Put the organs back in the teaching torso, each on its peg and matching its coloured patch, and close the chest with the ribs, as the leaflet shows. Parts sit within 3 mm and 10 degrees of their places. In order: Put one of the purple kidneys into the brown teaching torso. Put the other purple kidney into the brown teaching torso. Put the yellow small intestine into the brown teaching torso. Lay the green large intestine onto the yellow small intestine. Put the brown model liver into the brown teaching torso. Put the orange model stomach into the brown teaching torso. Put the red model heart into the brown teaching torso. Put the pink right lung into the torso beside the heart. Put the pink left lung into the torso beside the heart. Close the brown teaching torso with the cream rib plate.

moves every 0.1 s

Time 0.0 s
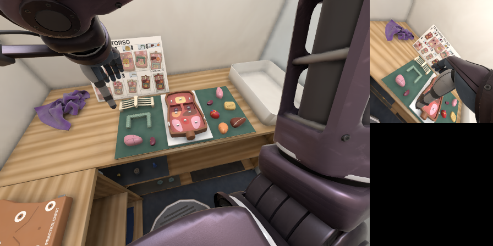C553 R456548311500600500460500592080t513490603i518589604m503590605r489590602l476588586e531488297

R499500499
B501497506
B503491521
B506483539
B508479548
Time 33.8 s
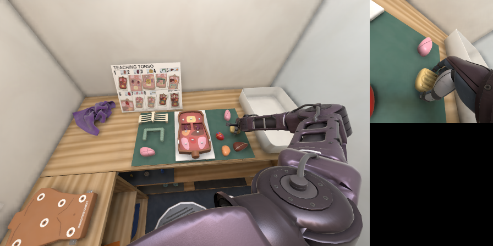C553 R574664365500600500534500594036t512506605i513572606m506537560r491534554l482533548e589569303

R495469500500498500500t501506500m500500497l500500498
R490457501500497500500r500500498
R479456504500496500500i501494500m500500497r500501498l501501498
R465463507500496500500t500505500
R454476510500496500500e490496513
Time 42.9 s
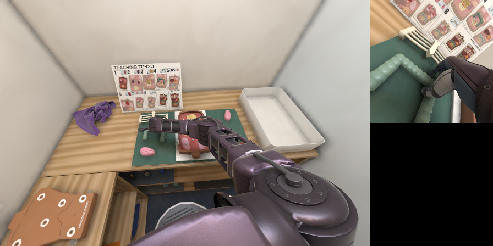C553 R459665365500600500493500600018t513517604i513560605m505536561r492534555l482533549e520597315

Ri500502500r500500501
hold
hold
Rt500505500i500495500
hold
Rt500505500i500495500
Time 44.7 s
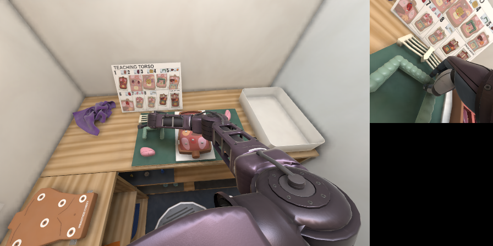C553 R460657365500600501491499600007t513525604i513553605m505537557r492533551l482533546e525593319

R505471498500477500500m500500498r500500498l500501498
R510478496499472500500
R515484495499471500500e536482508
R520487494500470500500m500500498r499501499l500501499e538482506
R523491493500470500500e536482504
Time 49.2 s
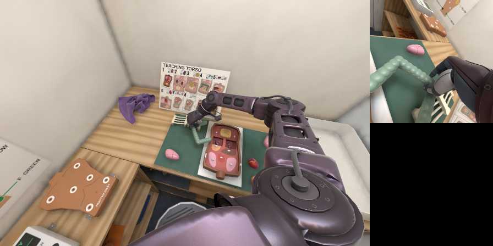C553 R510644352500600500405500469008t513525604i513553605m505538553r492536547l482535543e571576316

R520499494500472500500
R521499494500472499500
R522499493500472499500e493493507
R523499493500472499500e493489508
R525499493500472500500e495488507
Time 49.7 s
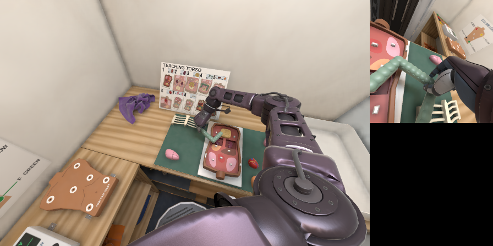C553 R520644350500600500427500432008t513525604i513553605m505538553r492536547l482535543e569574318

R528500492500472500500e496485507
R531500491500472499500e497478507
R535499490500475499500e501476505
R536501489500480499500e505480501
R534504490500488500500e510490496
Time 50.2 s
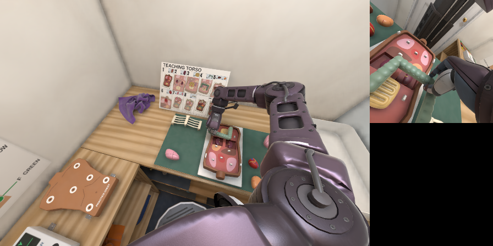C553 R536644346500600500465500406008t513525604i513553605m505538553r492536547l482535543e569564320

R526508492500495500500e509499495
R516511495
R505511497500499499500
R499508499
R498505500
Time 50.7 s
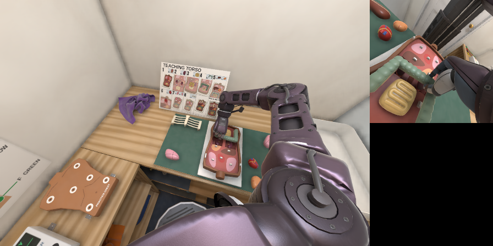C553 R545649343500600500473500404008t513525604i513553605m505538553r492536547l482535543e570566319

hold
hold
hold
hold
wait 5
R499501498499501499500
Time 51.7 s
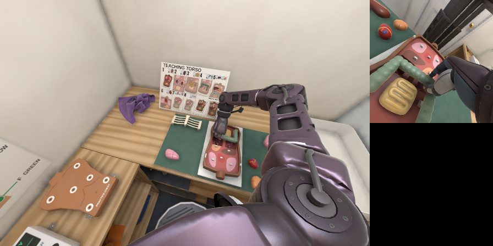C553 R545650343500600500473500404008t513525604i513553605m505538553r492536547l482535543e570566320

R499503498498501496500
R498505498497501495500
R498505498498501496500
R499505498
R500505499
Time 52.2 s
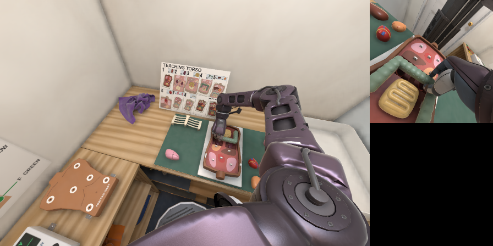C553 R545652343505600497471498404008t513525604i513553605m505538553r492536547l482535543e567568321

R500506499
R499506499
R499505499
R499505499
R500505499
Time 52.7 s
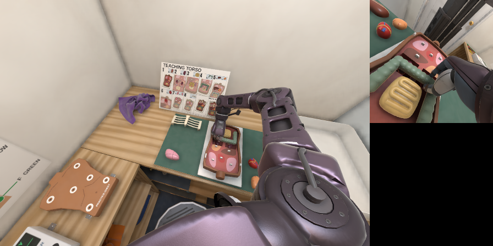C553 R544656343505600497471498404008t513525604i513553605m505538553r492536547l482535543e565570321

R500505498
hold
R499501498
R500499498
hold
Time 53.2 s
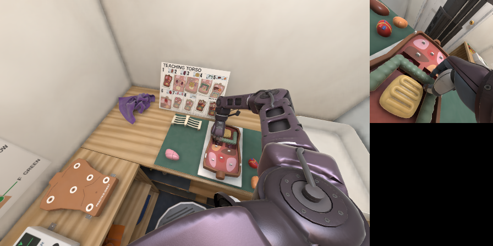C553 R544657343505600497471499404008t513525604i513553605m505538553r492536547l482535543e564571321

hold
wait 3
Rt502512497i502488496
R499498498t500503499i500496499
Rt500499500i500501500
R500496498t500497500i500504500
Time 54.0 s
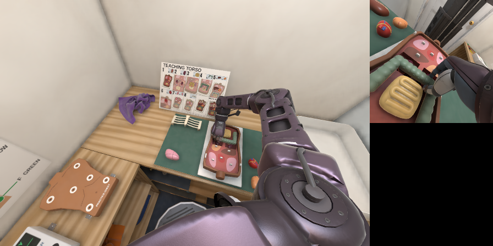C553 R544656343505600497471498404010t513523604i513553605m505538553r492536547l482535543e565571321

R500489499
R499481499500498500500
R499478498501490502500e504480503
R498479497502481503500i500501500m500499504r500500503l500499503e499476506
R494484495502478503500i500501500m500500505r500499503e497480505
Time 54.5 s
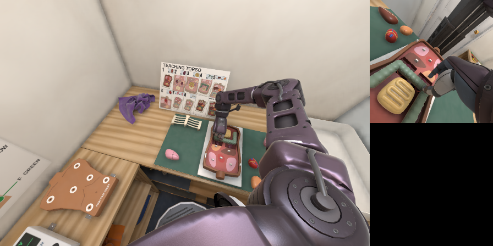C553 R544648342503600499488500401013t513521604i513557605m505537555r492536548l482534544e567564322

R491490493501479503500i500501500m500500505r500498506l501498505e497488503
R492496492500483502500m500500504r500500504l500499502
R493499494500487501500m500501503r500500503l500500501
R496500496500493501500m500500502r500500502l500500501
R498499498m500500502
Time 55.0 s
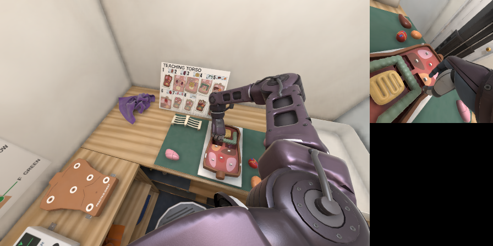C553 R541646340500600500511500401014t513521604i513558605m505537560r492534554l482533547e565560323

Rr500500502
Rr500500501l500500501
Rm500500501l500500501
Rl500500501 B500500497
Rl501500501 B500500489
B500500476
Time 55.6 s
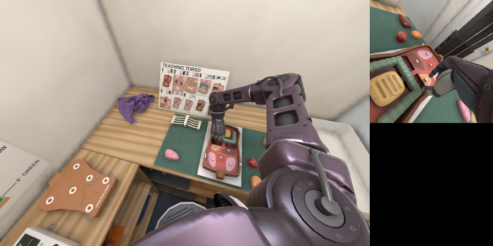C553 R541646340500600500511500401014t513521604i513558605m505537562r492534555l482533549e566560322

B500500463
Rl500500501 B500500451
B500499440
B500499432
B500499425
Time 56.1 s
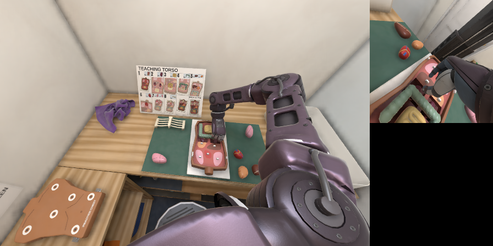C553 R541646340500600500511500401014t513521604i513558605m505537562r492534555l482533550e566560323

B500500421
B500500418
B500500418
B500499421
B500499425
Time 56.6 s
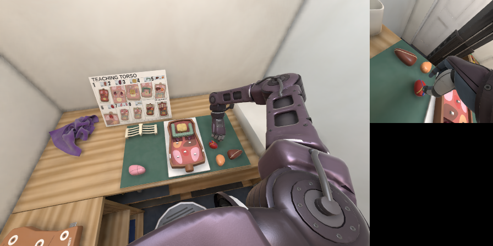C553 R541646340500600500511500401014t513521604i513558605m505537562r492534555l482533550e565560323

B500500431
B500500441
B500500451
B500500462
B500500475
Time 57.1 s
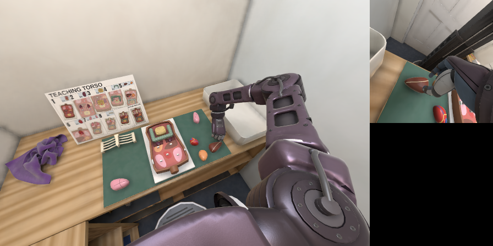C553 R541646340499600500511500401014t513521604i513558605m505537562r492534555l482533550e565560323

B500500488
hold
hold
hold
hold
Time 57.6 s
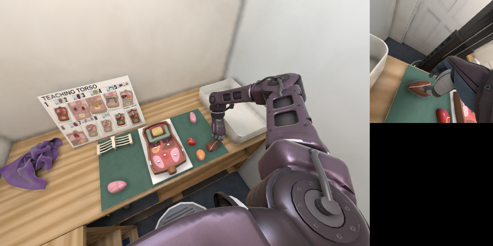C553 R541646340500600500511500401014t513521604i513558605m505537562r492534555l482533550e566560323

R495499496500494500500t500496500i500504500
R490500493500487500500t500484500i500516500
R488506492500481500500t500484500i500516500
R489513493500478500500
R493517495500479500500
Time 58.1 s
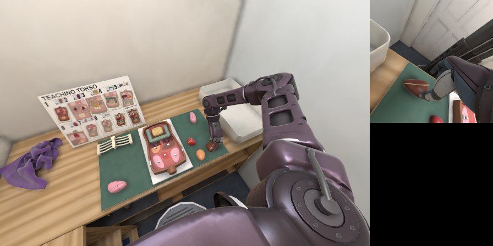C553 R537649338499600500534500406037t513506604i513574605m505537562r492534555l482533550e561561325

R497516497500482499500
R499514499501489499500
R500512499501496500500e492504502
R499509499e495503501
R499505499
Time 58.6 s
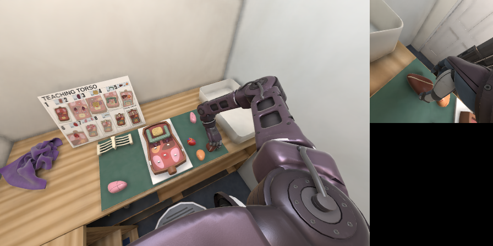C553 R536656337500600500549500413039t513504604i513575605m505537562r492534555l482533550e556565326

R500503499
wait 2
R499499499
hold
R499503498
R499509497
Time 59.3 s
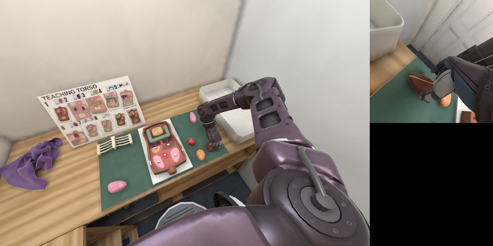C553 R536657337500600500549500413039t513504604i513575605m505537562r492534555l482533550e556566326

R499515497
R499517497
R500514498
R500508499500499500500
R499504499
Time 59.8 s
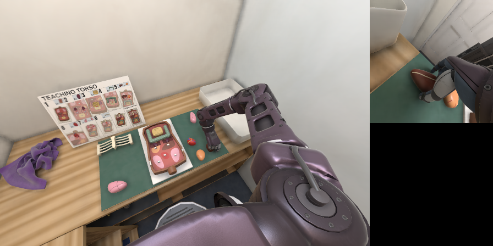C553 R536664336500600500549500413039t513504604i513575605m505537562r492534555l482533550e553571325

hold
hold
R500499499
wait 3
Rt500506500i500495500
hold
Rt500506500i500495500
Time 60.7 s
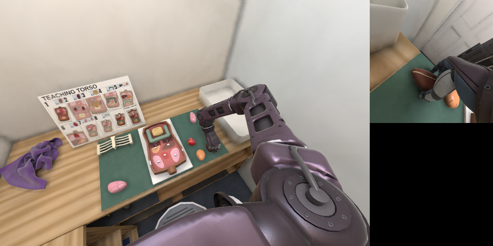C553 R536665336500600500550500413033t513508604i513571605m505537562r492534555l482533550e553571325

Rt500504500i500495500
Rt500504500i500495500
Rt500504500i500495500
Ri500497500l500500499
Rt500506500i500495500m500500498r500500498l500500498
R499495499500503500500m500500497
R499488499500508500500t501507499i501493499r500500498l501500498
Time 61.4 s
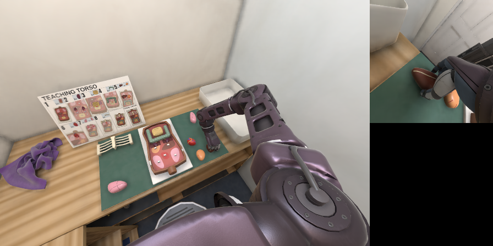C553 R536664336500600500548500413028t512511605i513567606m505537560r492534554l482533549e553571325

R498480499500516500500m500500497r500500498l501500498
R496475499500524500500r500500498e516485498
R492472499500529500500m500500497r500500498l500500498e516484498
R487471499500532500500
R481474499500534500500
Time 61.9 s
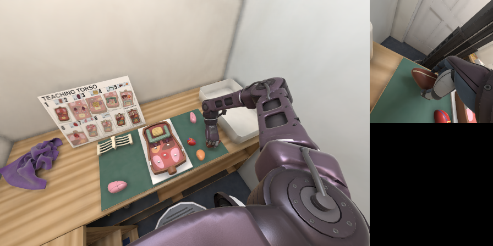C553 R533652336500600500509500400028t513511604i513567605m505537556r492534551l482533546e561564324

R475479499500535500500t500507500r500501499l500501499
R470486499500535500500
R468493498500534500500e504497499
R468497498500533500500e506501497
R469499498500532500500e507505496
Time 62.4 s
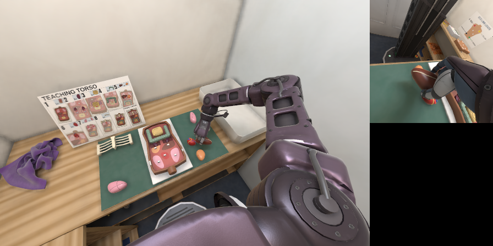C553 R521646336501600500456500410028t513511605i513567605m505537556r492535550l482534545e565562323

R472500498500529500500
R475500499500526501500
R479500499500521501500
R485500498500515500500
R490500498500510500500
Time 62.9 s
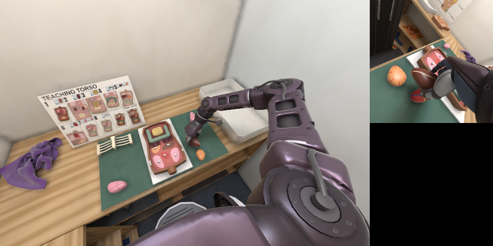C553 R508646336500600499420500440028t513511605i513567605m505537556r492535550l482534545e567563322

hold
hold
hold
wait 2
Re504504497
R499499499e507511494
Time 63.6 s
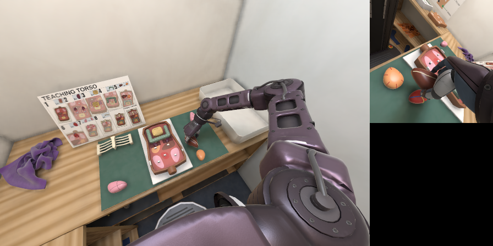C553 R506646336500600499417500443028t513511605i513567605m505537556r492535550l482534545e568564321

Re507516493
Re507517492
Re507516492
Re506516492
Re505514493
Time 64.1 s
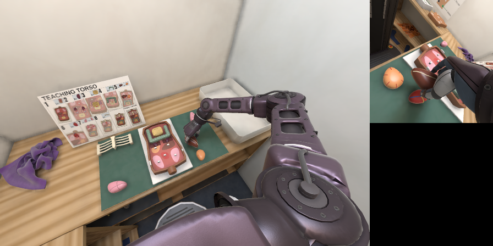C553 R506646336500600499418500443028t513511605i513567605m505537556r492535550l482534545e571572317

hold
hold
hold
R495497499500507500500
R489495499500516500500
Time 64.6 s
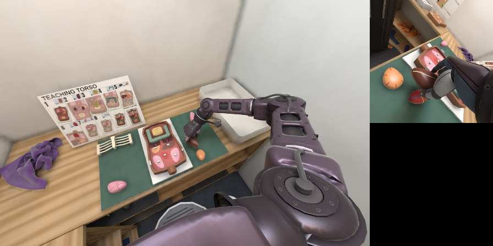C553 R506646336500600499416500446028t513511605i513567605m505537556r492535550l482534545e572573316

R483495498501524500500
R478496498501530500500
R474497499501534500500
R472498499500535500500
R472499497500535500500e495506501
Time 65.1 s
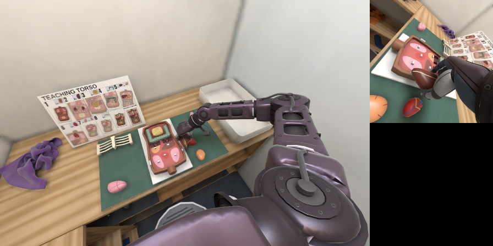C553 R495644336501600500400501494028t513511605i513567605m505537556r492535550l482534545e573572317

R472499497500535501500e494516498
R473500498500536501500
R472502499500537501500
R474504500501536500500
R477506500501533500500
